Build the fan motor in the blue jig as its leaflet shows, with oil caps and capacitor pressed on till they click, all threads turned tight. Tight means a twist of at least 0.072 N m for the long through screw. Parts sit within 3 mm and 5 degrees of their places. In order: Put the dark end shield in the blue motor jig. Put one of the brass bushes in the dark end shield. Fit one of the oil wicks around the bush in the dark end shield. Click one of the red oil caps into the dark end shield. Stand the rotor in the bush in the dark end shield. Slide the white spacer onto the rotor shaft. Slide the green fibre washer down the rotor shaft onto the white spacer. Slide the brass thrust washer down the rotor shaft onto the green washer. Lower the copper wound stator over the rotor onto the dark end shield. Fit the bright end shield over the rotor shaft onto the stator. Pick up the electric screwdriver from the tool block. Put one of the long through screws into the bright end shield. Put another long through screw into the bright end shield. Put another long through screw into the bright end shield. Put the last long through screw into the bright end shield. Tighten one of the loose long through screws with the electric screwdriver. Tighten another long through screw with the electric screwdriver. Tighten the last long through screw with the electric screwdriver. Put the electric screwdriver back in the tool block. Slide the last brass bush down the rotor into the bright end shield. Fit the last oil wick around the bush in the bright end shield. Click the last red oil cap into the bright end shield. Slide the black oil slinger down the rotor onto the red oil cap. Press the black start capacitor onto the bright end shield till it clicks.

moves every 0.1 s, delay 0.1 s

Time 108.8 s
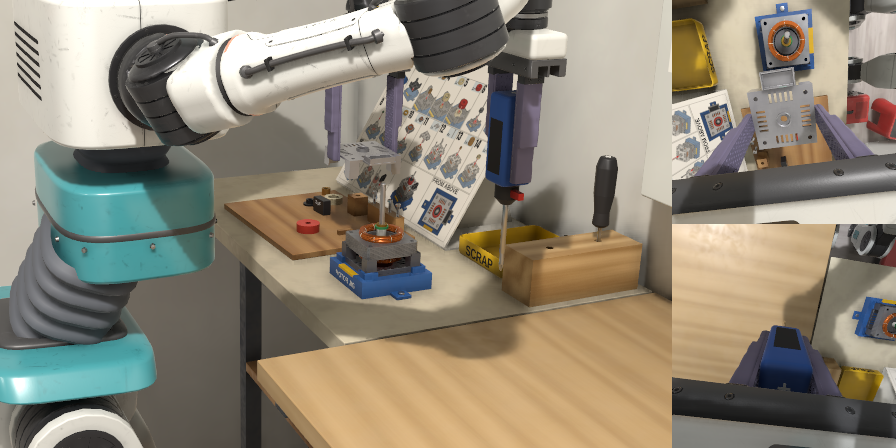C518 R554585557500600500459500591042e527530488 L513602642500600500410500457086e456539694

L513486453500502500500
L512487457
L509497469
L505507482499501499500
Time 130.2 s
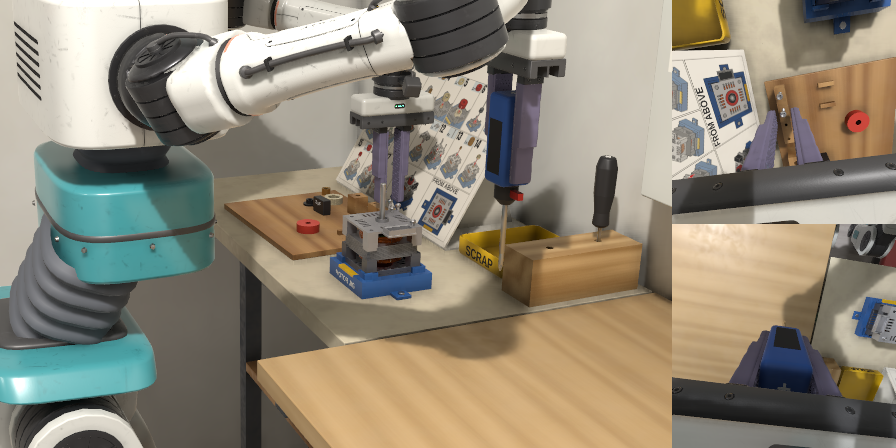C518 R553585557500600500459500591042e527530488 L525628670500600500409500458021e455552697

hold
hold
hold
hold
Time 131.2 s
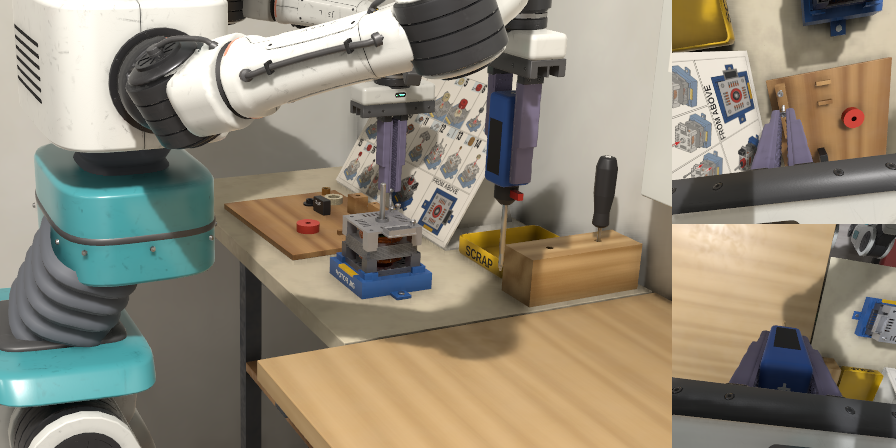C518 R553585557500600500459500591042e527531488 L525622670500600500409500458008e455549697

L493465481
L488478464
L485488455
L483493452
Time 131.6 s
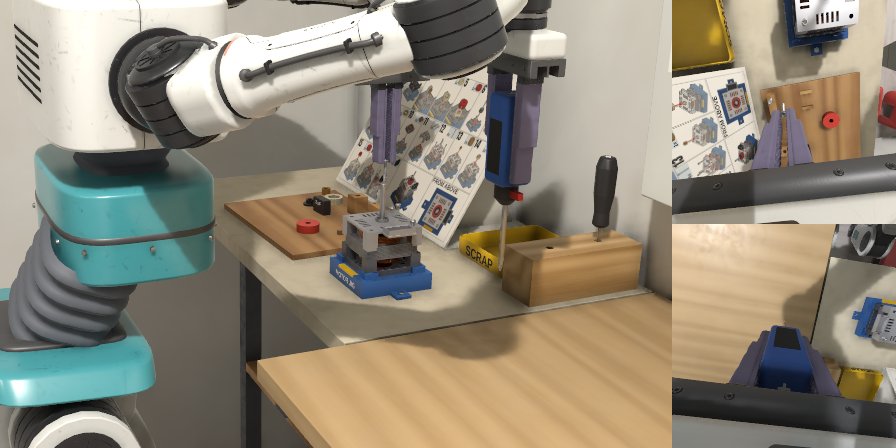C518 R553585557500600500459500591042e527531488 L521608659500600501409500458008e455543696

L483495452e510490491
L484495452
L484496453
L485496455
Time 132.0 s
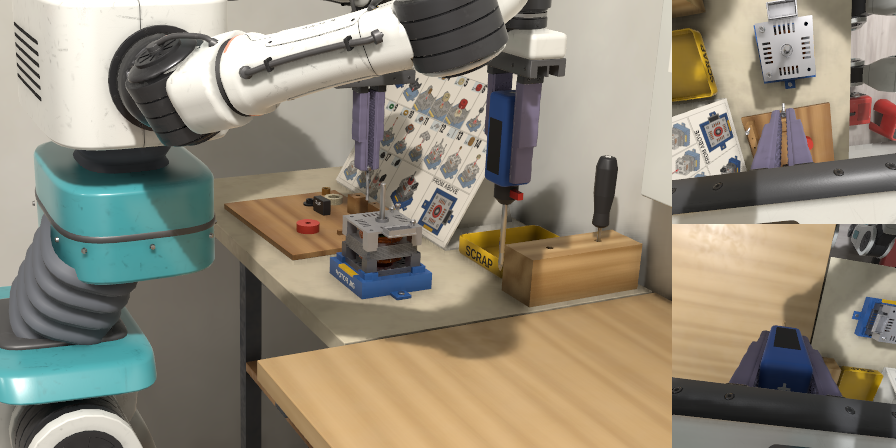C518 R553585557500600500459500591042e527530488 L514606640500600501409500458008e459539691

L488496464
L491497475
L495499488
hold
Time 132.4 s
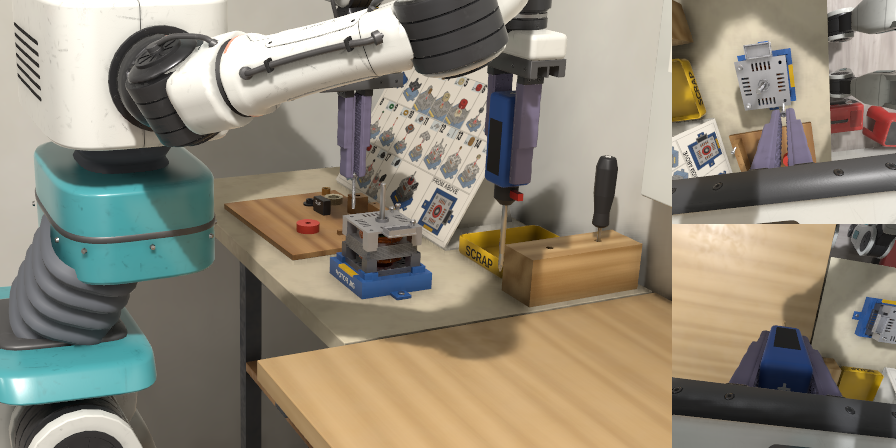C518 R553585557500600500459500591042e527530488 L509605625500600501409500458008e465536685

hold
hold
L500504499
L499508499
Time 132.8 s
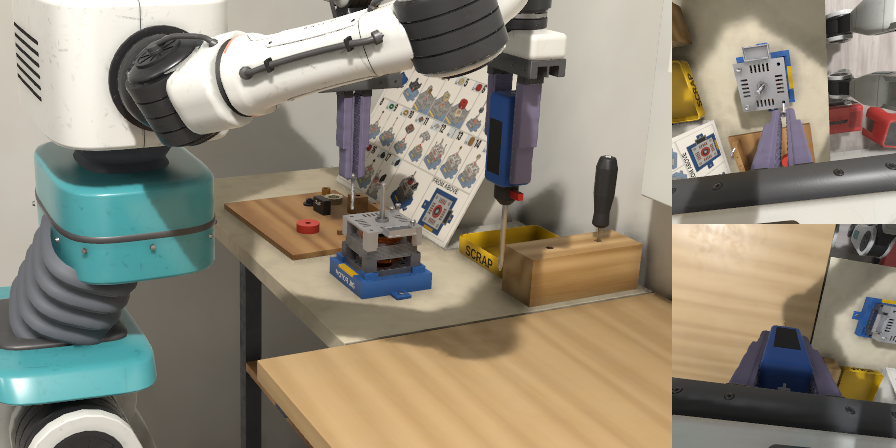C518 R553585557500600500459500591042e527530488 L508605624500600500409500458008e465536685

L499508499
L500506500
L500504500
hold
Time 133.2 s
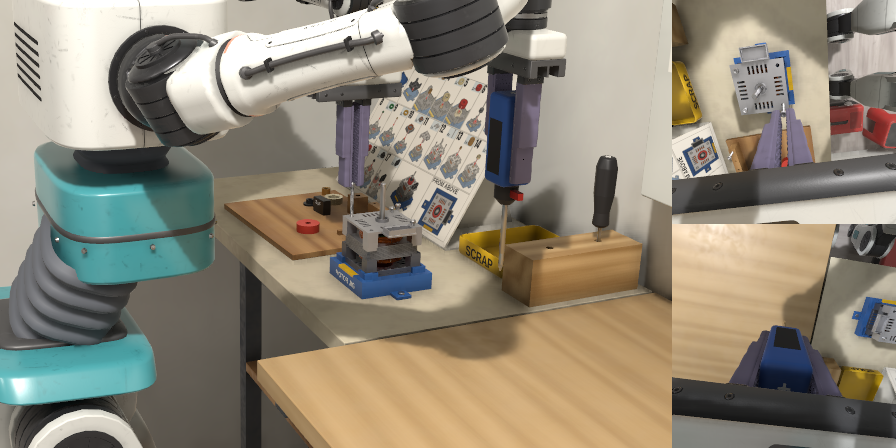C518 R553585557500600500459500591042e527530488 L508608623500600500409500458008e466538685

hold
hold
L500507500
L500515500
L500520501
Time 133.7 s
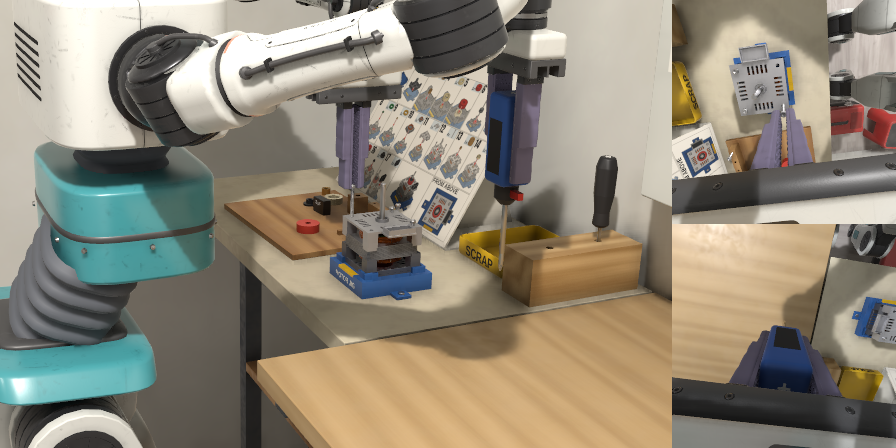C518 R553585557500600500459500591042e527530488 L508609623500600500409500458008e466539685

L500520501
L500516500
L500510500
hold
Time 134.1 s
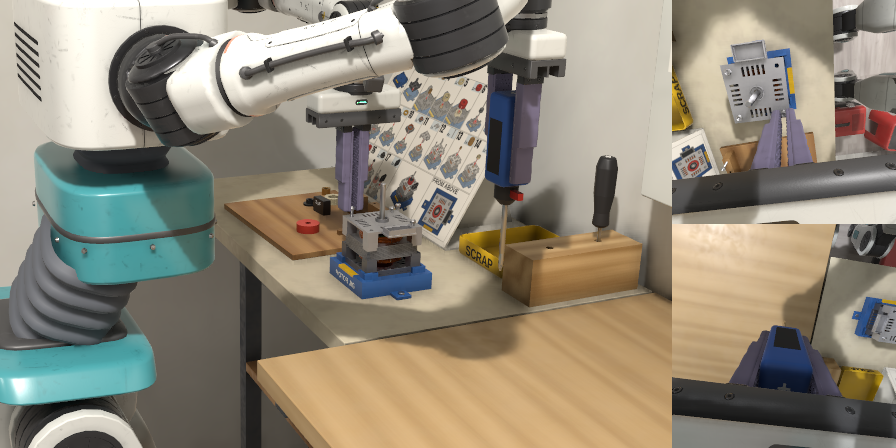C518 R553585557500600500459500591042e527530488 L508617624499600500409500458008e467543686

L499501500
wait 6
L499500500500500500510
L499500500500500500507
hold
hold
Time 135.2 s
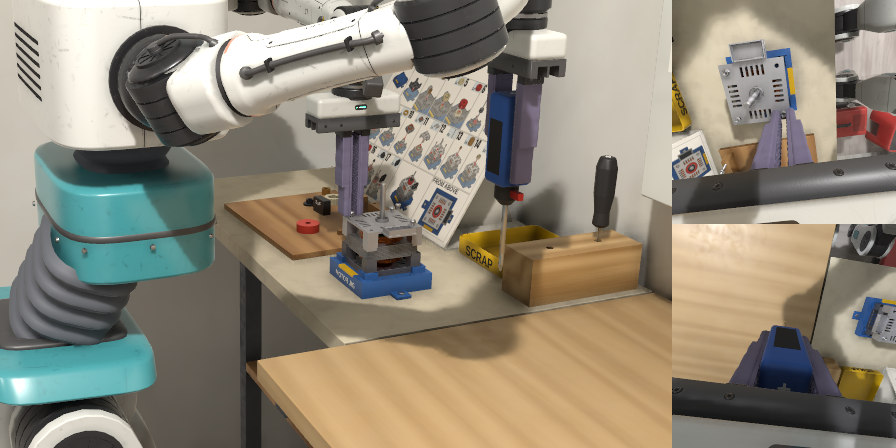C518 R554585557500600500459500591042e527530488 L508619624500600500409500458008e467544686

hold
hold
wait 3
L500489500
L501480502
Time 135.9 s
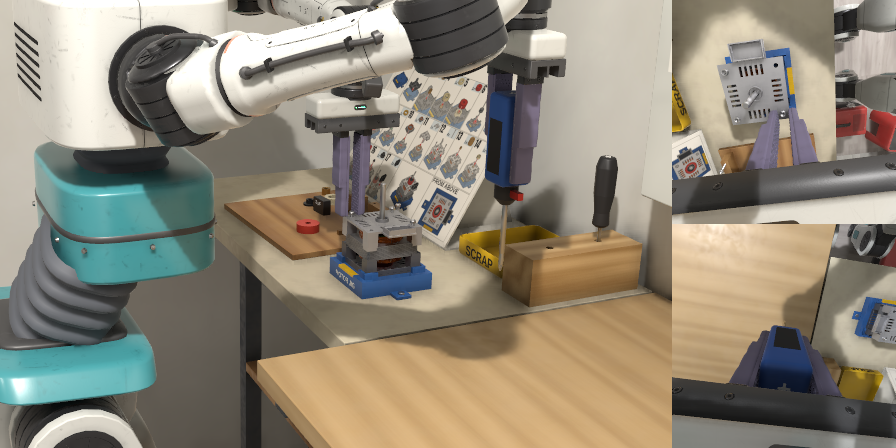C518 R553585557500600500459500591042e527530488 L508619624500600500409500458015e467544686

L506479514
L513484527500500500506
L518498538e487499512
L520510543
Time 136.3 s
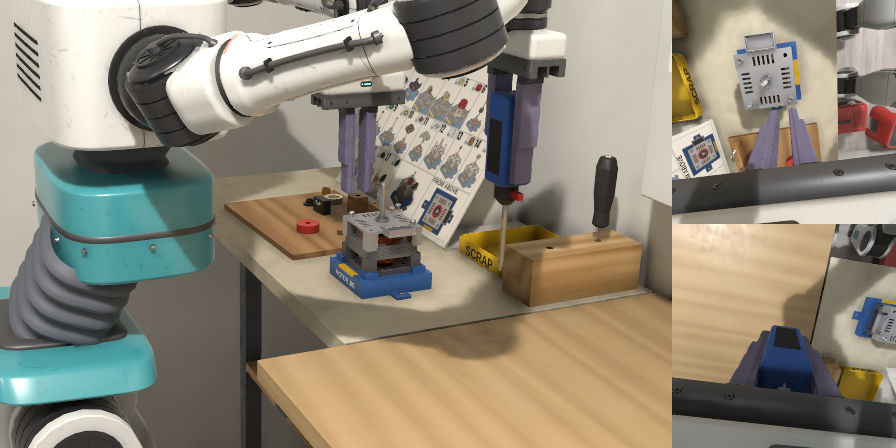C518 R553585557500600500459500591042e527530488 L511611630500600500409500458015e464541688

L521515545
L521516545
L521516544
L520515542
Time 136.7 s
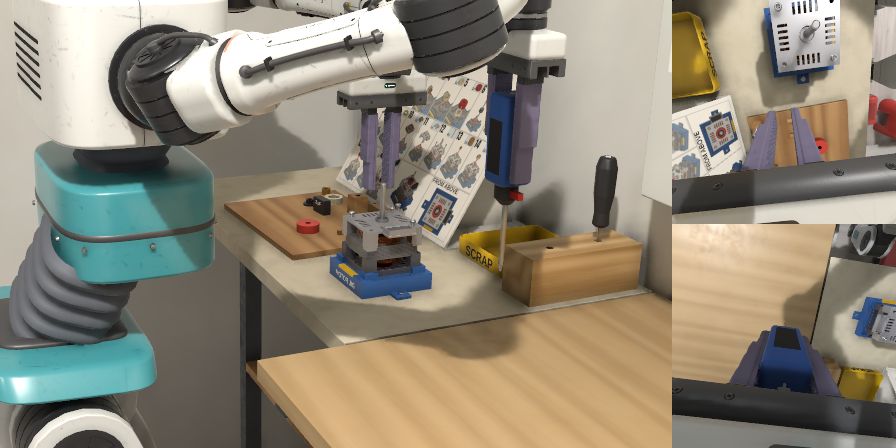C518 R553585557500600500459500591042e527530488 L520616649499600500409499458021e459544693

L516511534
L510507523
L505503511
L502501503
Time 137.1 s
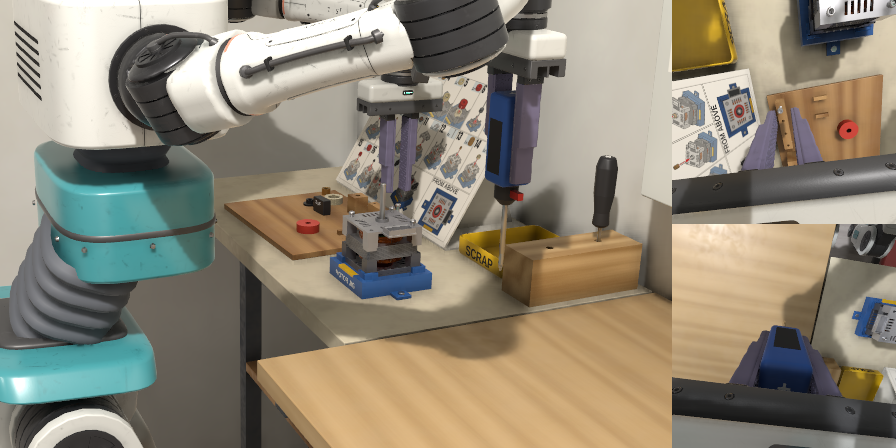C518 R553585557500600500459500591042e527530488 L527621664499600499409499458021e459548694

hold
L500500500
L500501500
L499508499
L499514498
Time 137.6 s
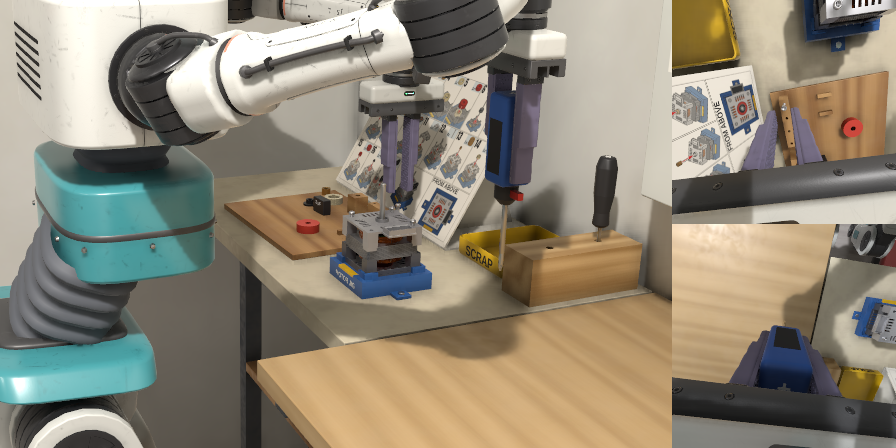C518 R553585557500600500459500591042e527530488 L528622665500600500409500458021e459548694

L499515499
L500511500
L500506500
L500502500
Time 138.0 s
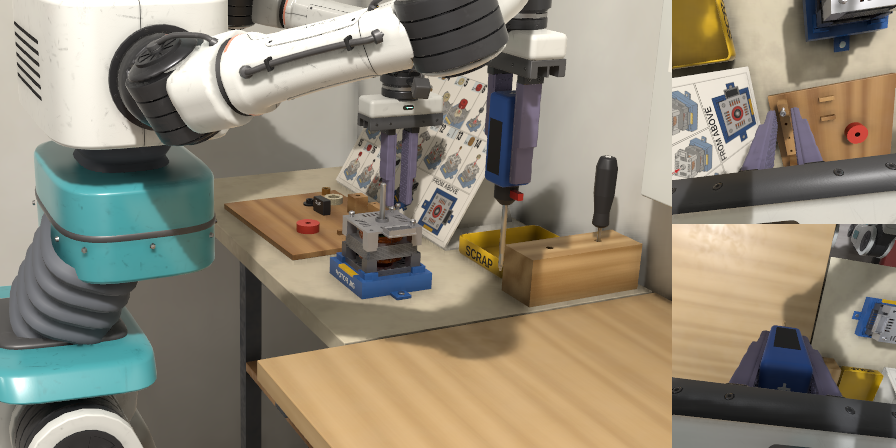C518 R553585557500600500459500591042e527530488 L528627664500600500409500458021e459551694

hold
L500500500500500500479
hold
hold
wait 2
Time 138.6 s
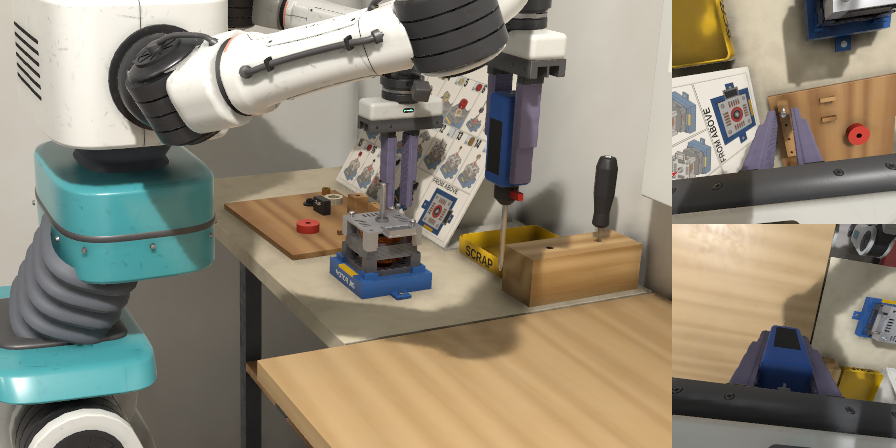C518 R553585557500600500459500591042e527530488 L528628664500600500409500458015e459551694

hold
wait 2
L500489500
L500476500
L500462499
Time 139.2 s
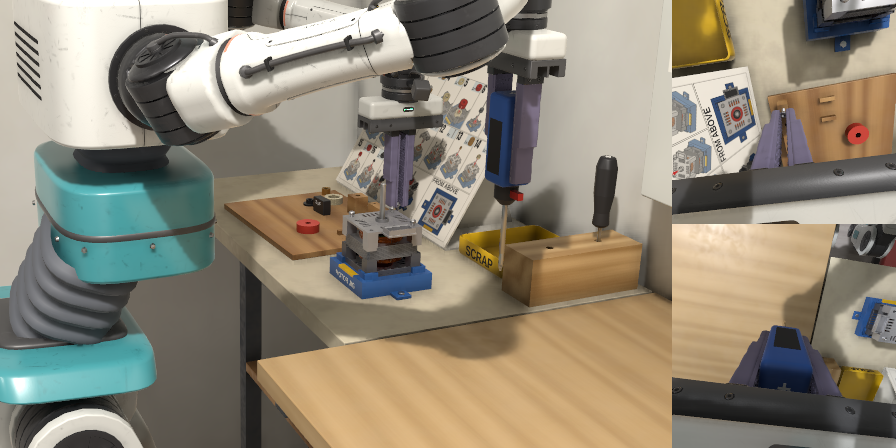C518 R553585557500600500459500591042e527530488 L528628664500600500409500458008e459550694

L499453497
L497451488
L494456476e503475492
L491467463
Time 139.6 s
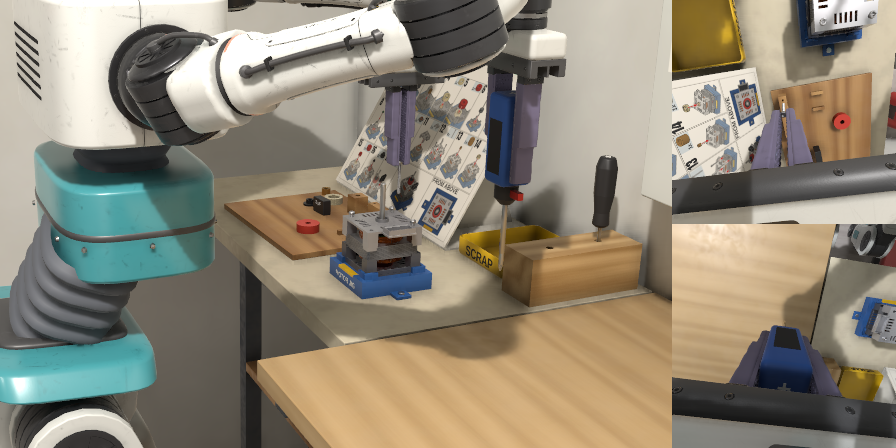C518 R553585557500600500459500591042e527530488 L527608662500600500409500458008e458542693

L489478454
L489484450
L489485449
L489486449
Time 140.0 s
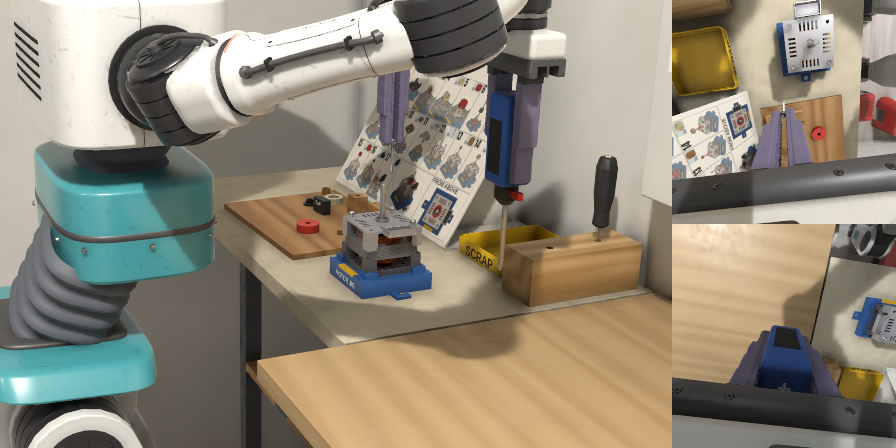C518 R553585557500600500459500591042e527530488 L523596643500600501409500458008e462534687

L489487449
L488490449
L489497451
L492516462
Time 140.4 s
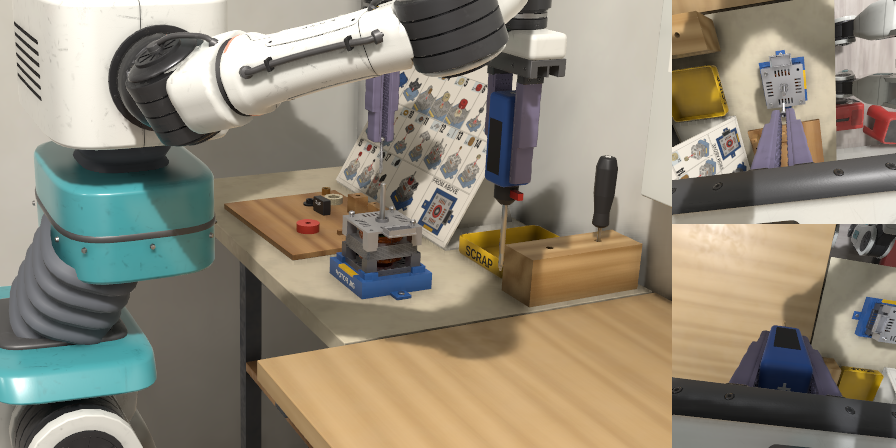C518 R553585557500600500459500591042e527530488 L517591621500600501409500458008e469530677

L495535476e511510490
L497537489
L499527497
L500514500
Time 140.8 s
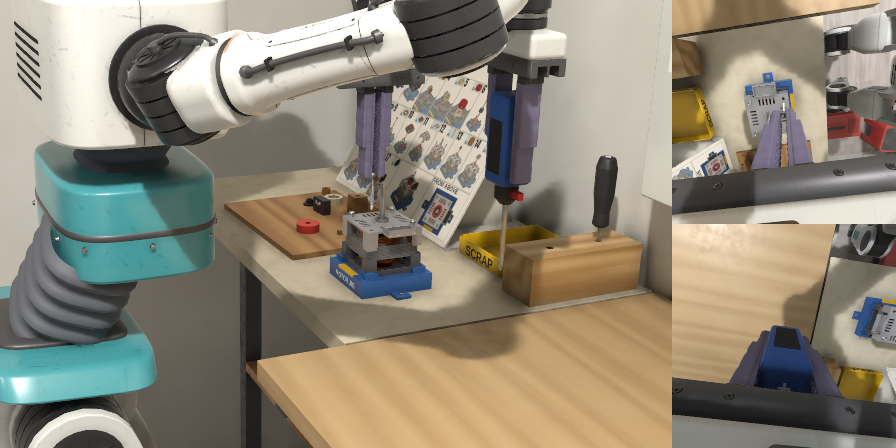C518 R554585557500600500459500591042e527530488 L515602609499600501409500458008e475532672

hold
hold
hold
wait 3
L501500501
